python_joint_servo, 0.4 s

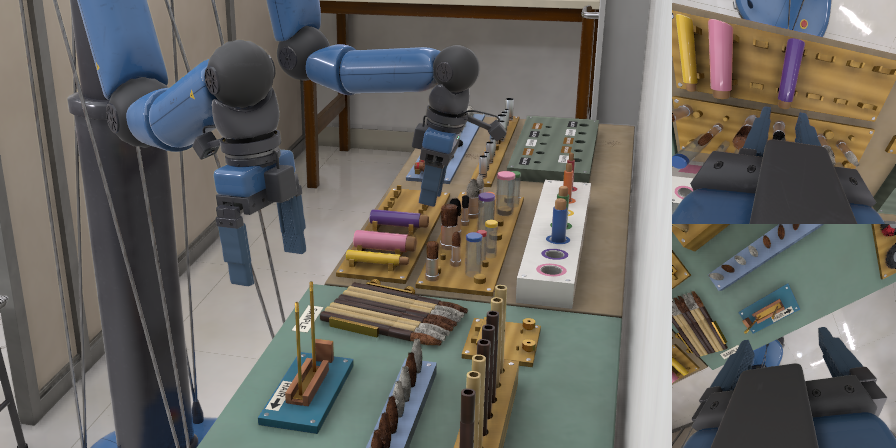R joints 23 19 99 3 -112 -22, 520 -390 200, 12 0 -99, 0 -100 0, 94. L joints -4 5 94 4 -108 -158, 429 179 74, -16 -5 -98, -30 95 0, 38. Torso joints 832. Base. Camera 1201 -1242 704, -52 76 -39, 83 56 -2
right.servo_j([0.398, 0.324, 1.733, 0.047, -1.946, -0.380])
right.gripper.move(0.094)
left.servo_j([-0.063, 0.083, 1.648, 0.067, -1.892, -2.758])
left.gripper.move(0.038)
torso.move(0.832)
base.move(0.000, 0.000, 0.000)

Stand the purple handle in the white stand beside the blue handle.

left.servo_j([-0.061, 0.095, 1.601, 0.070, -1.877, -2.765])
